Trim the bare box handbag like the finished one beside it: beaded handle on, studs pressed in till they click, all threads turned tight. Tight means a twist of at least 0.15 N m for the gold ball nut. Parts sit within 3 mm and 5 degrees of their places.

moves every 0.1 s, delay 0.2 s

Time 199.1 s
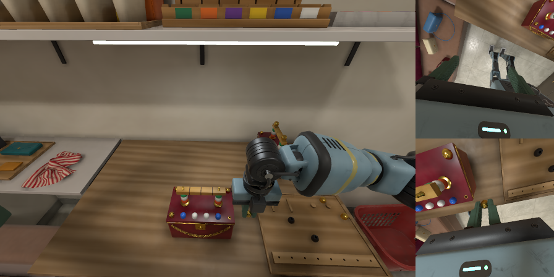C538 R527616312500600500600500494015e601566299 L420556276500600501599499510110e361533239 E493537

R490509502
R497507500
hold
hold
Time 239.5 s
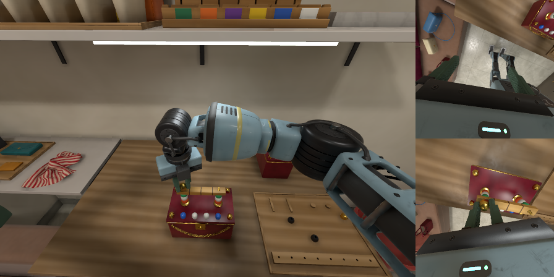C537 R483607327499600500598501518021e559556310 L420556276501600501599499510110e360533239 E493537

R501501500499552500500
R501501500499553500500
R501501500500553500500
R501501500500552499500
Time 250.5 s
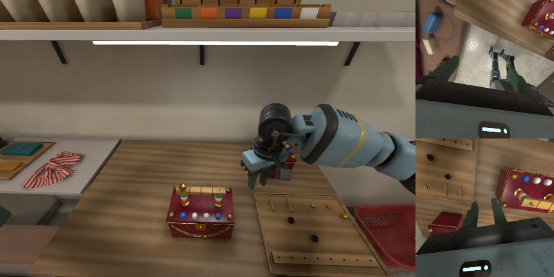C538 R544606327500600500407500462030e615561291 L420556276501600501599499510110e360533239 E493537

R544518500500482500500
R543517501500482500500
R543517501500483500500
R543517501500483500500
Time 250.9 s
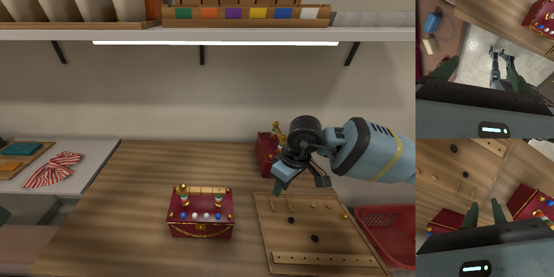C538 R564614327500600500421500438030e628562279 L420556276501600501599499510110e360533239 E493537

R543517501500482500500
R543518501500482500500
R544518500501482500500
R544517500501482500500
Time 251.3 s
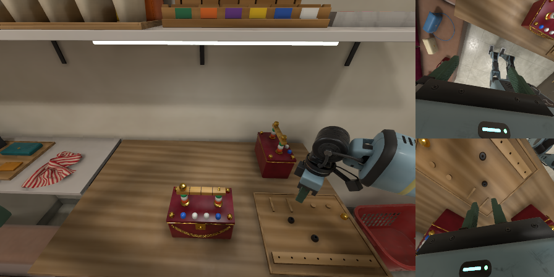C538 R583621327499600500441499419030e636561268 L420556276501600501599499510110e360533239 E493537

R544517500500483500500
R543517501500483500500
R543518501500482500500
R544517501500482499500
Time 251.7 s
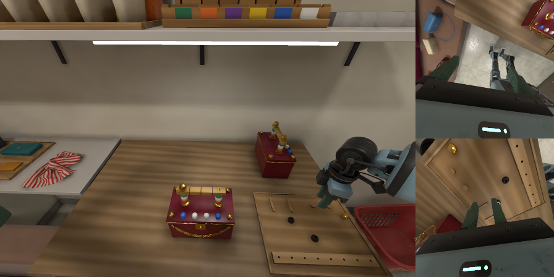C537 R602629326499600500464500407030e640560259 L420556276501600501599499510110e360533239 E493537

R542517500500483499500
R539517500501484500500
R533516501501487500500
R526515501500491500500
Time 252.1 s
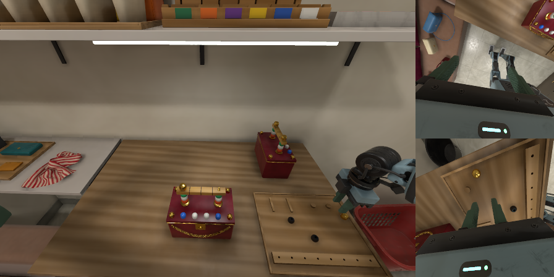C538 R621637326500600500490500401030e642560254 L420556276501600501599499510110e360533239 E493537

R517513500500495500500
R508511500
R503507500
hold
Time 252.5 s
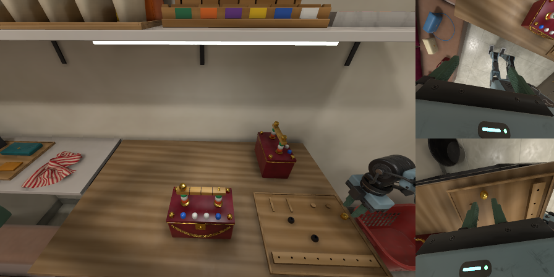C538 R631644326499600500501500400030e642561254 L420556276501600501599499510110e360533239 E493537

hold
hold
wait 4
R499509501
R498517501
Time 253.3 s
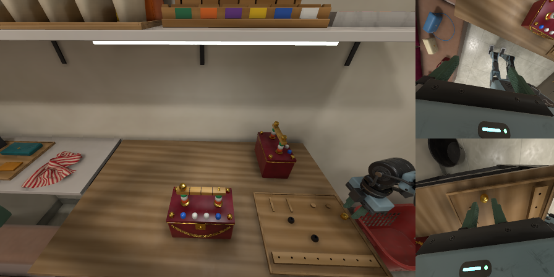C538 R632645326500600500501500400030e642562254 L420556276501600501599499510110e360533239 E493537

R499519501
R500517501
R499514500e497502506
R500509500
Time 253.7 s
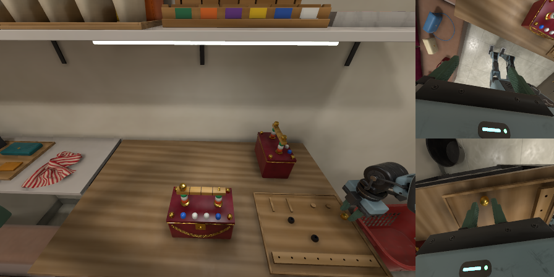C538 R631651327499600500501500400030e640565257 L420556276501600501599499510110e360533239 E493537

hold
R500502499
hold
hold
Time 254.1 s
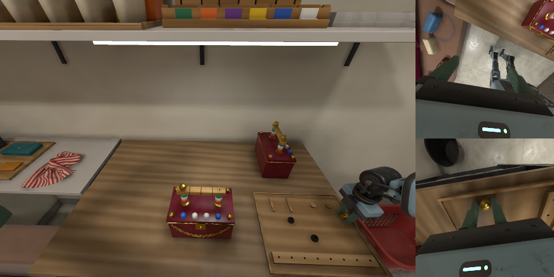C538 R631655327499600500501500400030e640565258 L420556276501600501599499510110e360533239 E493537

R500500500500500499470
hold
hold
hold
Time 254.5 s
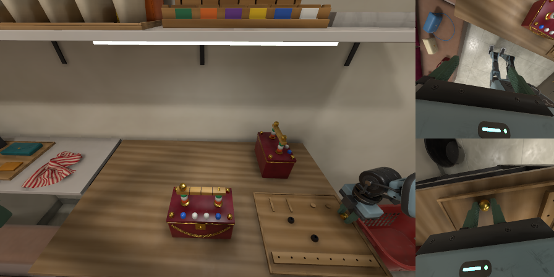C538 R631655327500600500501500400022e640565258 L420556276501600501599499510110e360533239 E493537

R500498500
R500487500
R497474500500499501500
R487468500500494501500
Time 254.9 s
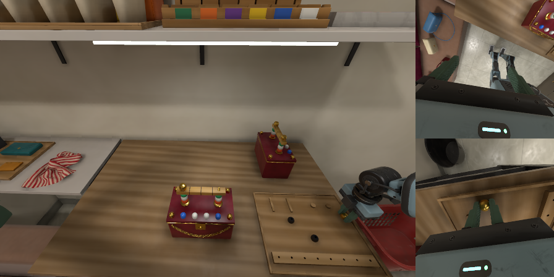C538 R631653327500600500501500400021e640564257 L420556276501600501599499510110e360533239 E493537

R476468500500489500500
R465470499500486500500
R457471499500483500500
R453474499499482500500
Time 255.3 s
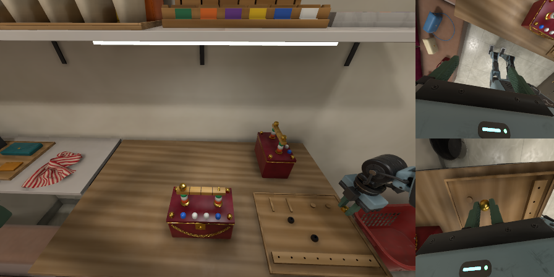C538 R621639327500600501516501401021e642560255 L420556276501600501599499510110e360533239 E493537

R451475499499482501500
R451476500500482501500
R451476499500482500500
R451476499500482500500e488499523
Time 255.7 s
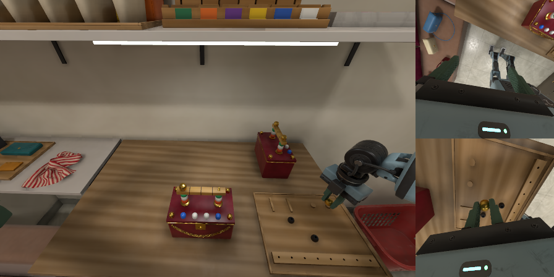C538 R600627327500600501543501410021e640560260 L420556276500600501599499510110e360533239 E493537

R452476499500482501500e486498525
R452476499499482501500e484500526
R452476499499483500500e480499529
R451475499500483500500
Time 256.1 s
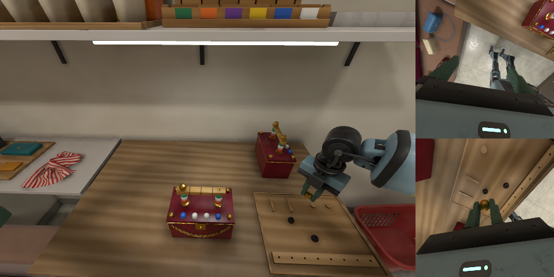C538 R579616326499600501566501425021e634560271 L420556276500600501599499510110e360533239 E493537

R451476499500482500500
R452477499500482500500
R451478499500482500500
R450481499500482501500
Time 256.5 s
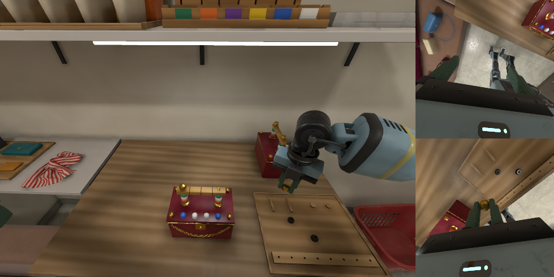C538 R557606326500600501584500446021e623559285 L420556276500600501599499510110e360533239 E493537

R449483499500482501500
R448488499500482500500e459493527
R447492499500483500500e456493525
R451497499500484500500
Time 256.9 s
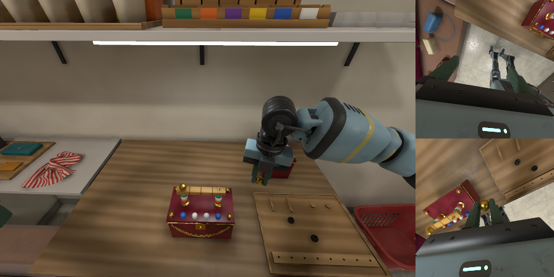C537 R534598326500600500596500471021e606557298 L420556276500600501599500510110e360533239 E493537

R457501499500486500500
R466506499500490501500
R474509499501494501500
R486510499501497500500
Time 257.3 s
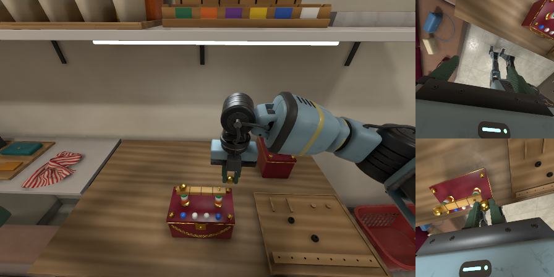C538 R515598326500600500600500492021e589556306 L420556276500600501599499510110e361533239 E493537

R495509500500499500500
R499505500
hold
R500500500
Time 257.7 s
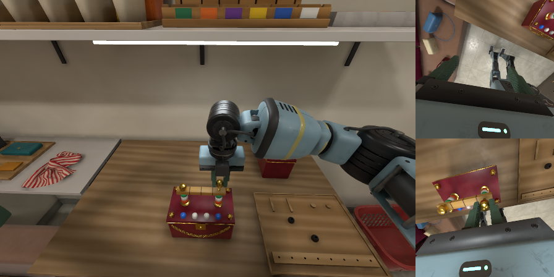C538 R511602326500600500600500495021e586558307 L420556276501600501599499510110e360533239 E493537

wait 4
R500502500
R500505500
R500506500
R500506500
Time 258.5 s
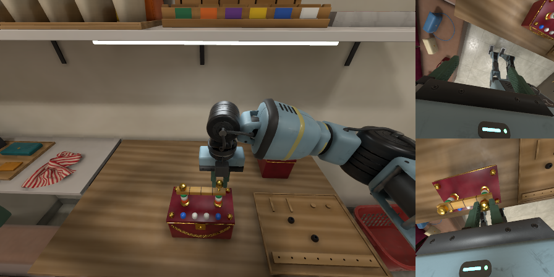C538 R511603326500600500600500494021e586559307 L420556276501600501599499510110e360533239 E493537

R500506500
R500506500
hold
R500501500
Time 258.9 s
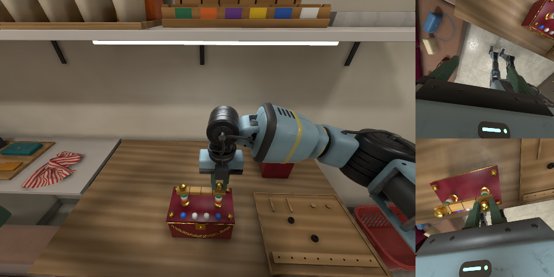C538 R511605326500600500600500494021e586560306 L420556276501600501599499510110e360533239 E493537

hold
hold
R500501500500521500500
R500501500500542500500
R500501500500549500500
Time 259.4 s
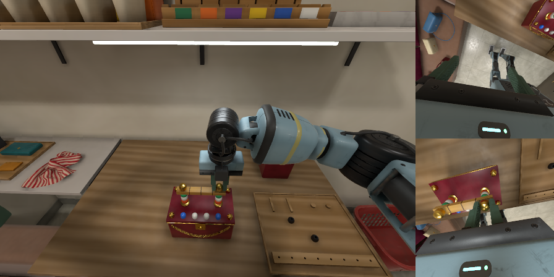C538 R511606326500600500600500490021e586560306 L420556276501600501599499510110e360533239 E493537

R500500500500550500500
R500500500500550500500
R500500500500549500500
R500500500500549500500
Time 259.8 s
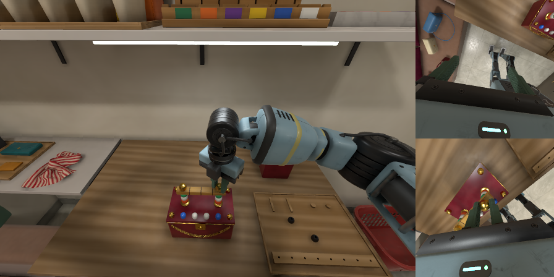C538 R511606326500600500566501425021e585562306 L420556276501600501599499510110e360533239 E493537

R500500500500550500500
R500500500500550500500
R500500500500550500500e500501500
R500500500500549500500
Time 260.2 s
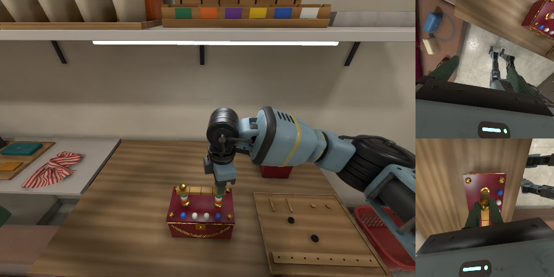C538 R511606326500600501496501400021e585564306 L420556276501600501599499510110e360533239 E493537

R500500500499549500500
R500500500499550500500
R500500500500550500500
R500500500500550500500
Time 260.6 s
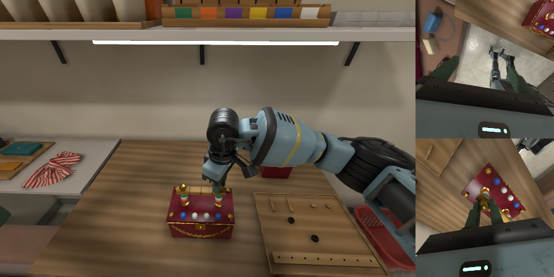C538 R511606326500600500429500430021e585565306 L420556276501600501599499510110e361533239 E493537

R500500500499550500500e501496500
R500500500499550500500e502490501
R500500500500550500500
R500500500500549500500
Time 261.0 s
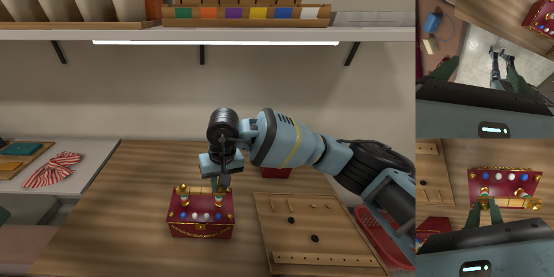C538 R511606326500600500400500499021e585564306 L420556276501600501599499510110e360533239 E493537

R500500500499549500500
R500500500500550500500
R500500500500550500500
R500500500499550500500
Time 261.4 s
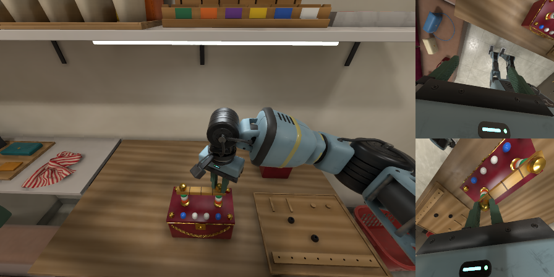C538 R511606326499600500426499568021e585566306 L420556276501600501599499510110e360533239 E493537

R500500500499546500500
R500500500499529500500
hold
hold
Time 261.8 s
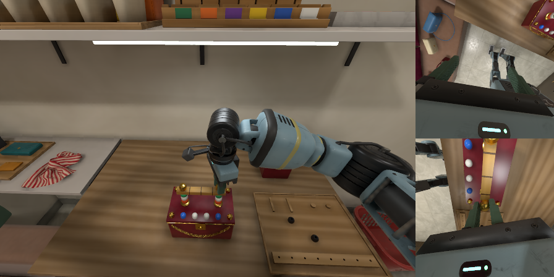C538 R511606326499600500487499599021e585568305 L420556276501600501599499510110e360533239 E493537

hold
R500500500500500500510
R500500500500500500509
hold
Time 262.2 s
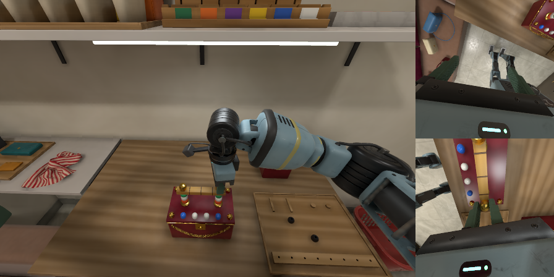C538 R511606326499600501491499600023e585568305 L420556276501600501599499510110e360533239 E493537

hold
R500500500500488500500
R500500500500466500500
R500500500500451500500
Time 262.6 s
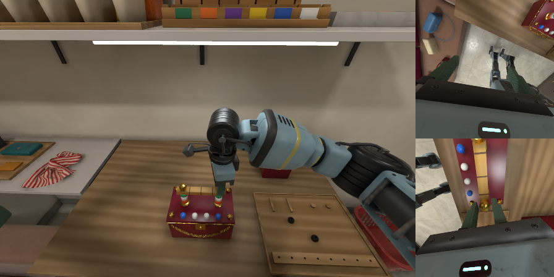C538 R511606326499600501488499599030e585567305 L420556276501600501599499510110e360533239 E493537

R500500500500447500500
R500500500500446500500
R500500500500446500500
R500500500500446500500
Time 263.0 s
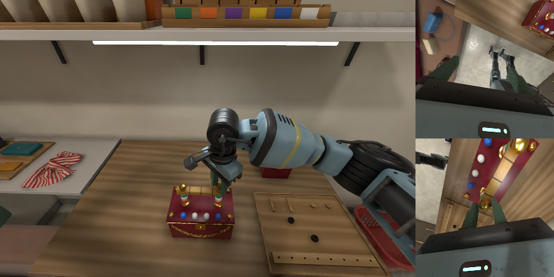C538 R511606326499600500425499567030e585565306 L420556276501600501599499510110e360533239 E493537

R500500500500447500500
R500500500500447500500e502492501
R500500500500446501500
R500499500500446501500
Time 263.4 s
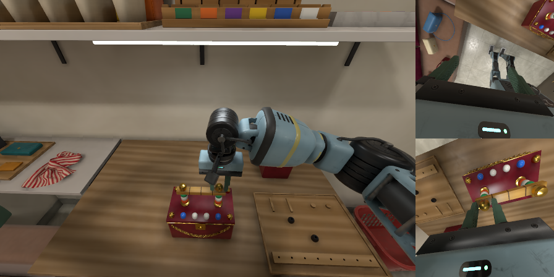C538 R511606326500600500400500491030e585563306 L420556276501600501599499510110e360533239 E493537

R501500500500446500500
R501500500501446500500
R500500500501447501500
R500500500500447500500
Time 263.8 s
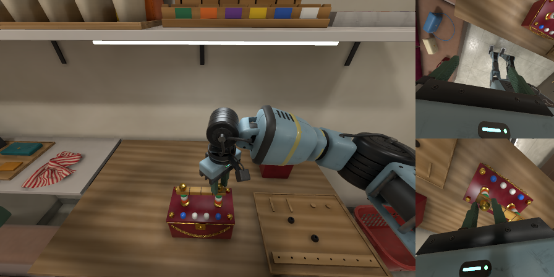C538 R511606326500600500439500420030e586561306 L420556276501600501599499510110e360533239 E493537

R500500500500446500500
R500500500500446500500
R500500500500446500500
R500500500500446500500
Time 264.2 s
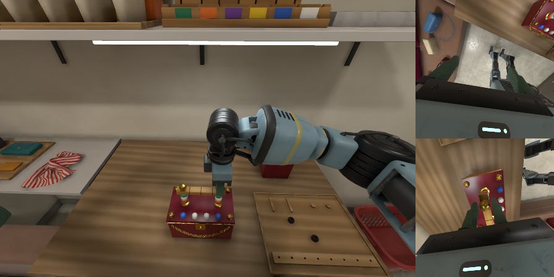C538 R511606326500600501517501401030e586560306 L420556276501600501599499510110e360533239 E493537

R500500500500447500500
R500500500500447500500
R500500500500446500500
R500500500500446500500
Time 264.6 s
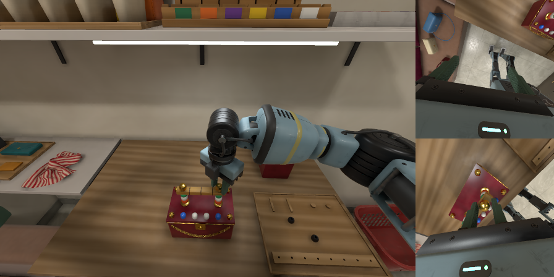C538 R511606326500600501583501445030e586559306 L420556276501600501599499510110e360533239 E493537

R500500500500446500500
R500500500500446500500
R500500500500446500500
R500500500500446500500
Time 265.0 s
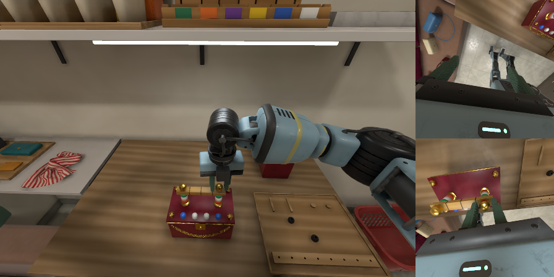C538 R511606326500600501597500524030e586558307 L420556276501600501599499510110e360533239 E493537

R500500500500447500500
R500500500500459500500
R500500500500480500500
hold
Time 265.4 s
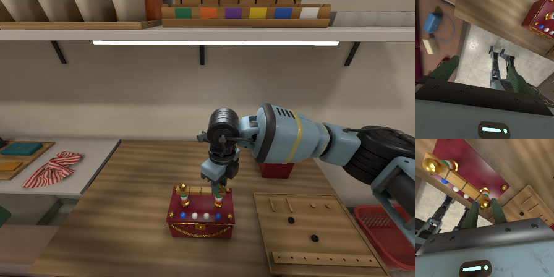C538 R511606326500600500551500586030e586558307 L420556276501600501599499510110e360533239 E493537

hold
R500500501500501500470
hold
hold
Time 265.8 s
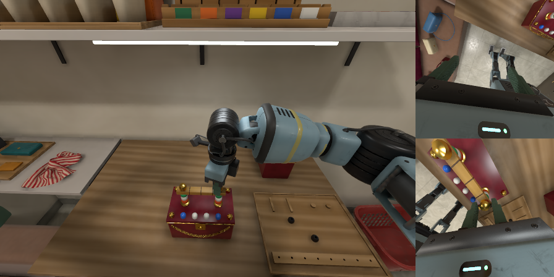C538 R511606326500600500542500591030e586557307 L420556276501600501599499510110e360533239 E493537

R500500500
R500500500500501500500
R500500500500508500500
R500501500500517500500e501498500
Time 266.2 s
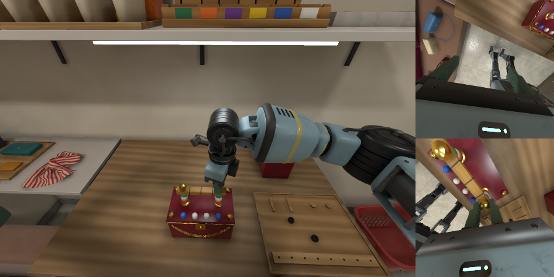C538 R511606326500600500542500591021e586557307 L420556276501600501599499510110e360533239 E493537

R500501500500532500500
R500501500500546500500
R500501500500551500500
R500501500500552500500
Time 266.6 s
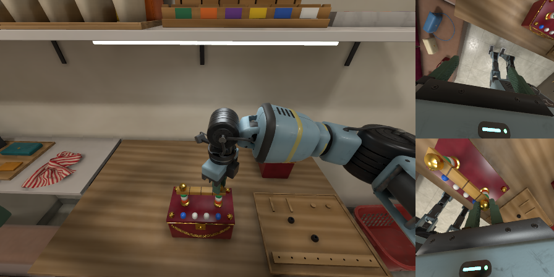C537 R511606326500600501572500569021e586557307 L420556276501600501599499510110e360533239 E493537

R500501500500552500500
R500501500500553500500
R500501500500553500500
R500501500499552500500
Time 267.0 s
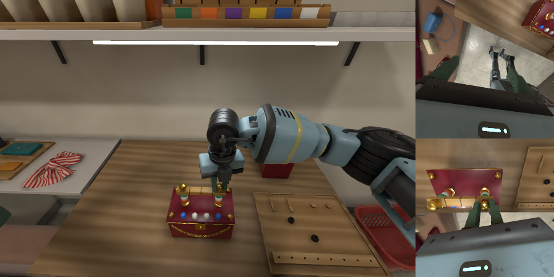C537 R511606326500600501600500496021e586559307 L420556276501600501599499510110e360533239 E493537

R500501500499552500500e500500500
R501501500500553500500
R501501500500553500500
R501501500500553500500
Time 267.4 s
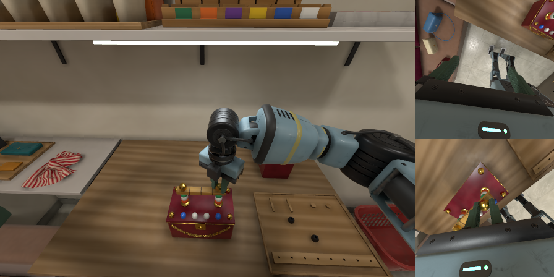C537 R511606326499600501567501426021e586559306 L420556276501600501599499510110e360533239 E493537

R501501500500553500500
R501501500499552500500
R501501500499552500500
R501501500499553500500
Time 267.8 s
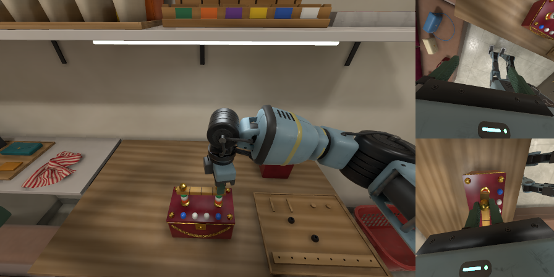C538 R511606326499600501492501400021e586561306 L420556276501600501599499510110e361533239 E493537

R501501500499553499500
R500501500499552499500
R500501500499552500500
R500501500500553500500e500501499
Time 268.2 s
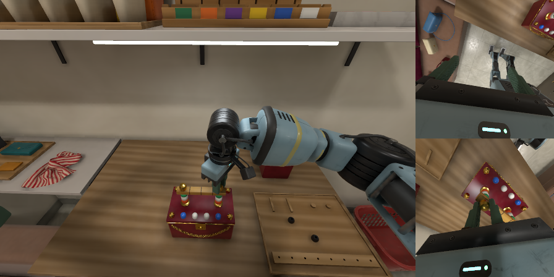C538 R511606326500600500423500436021e585563306 L420556276501600501599499510110e361533239 E493537

R500501499500553500500
R500501499500552500500
R500501499500552500500
R500500500499553500500
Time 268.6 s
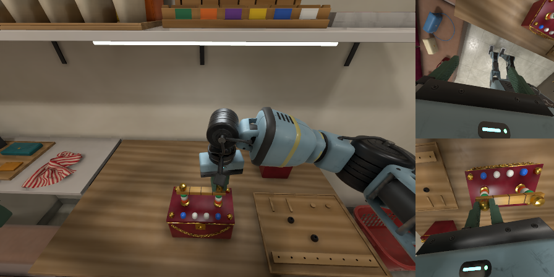C538 R511607326500600500401499511021e585564306 L420556276501600501599499510110e360533239 E493537

R500500500499552500500
R500500500500552500500
R500500500500552500500
R500500500500549500500
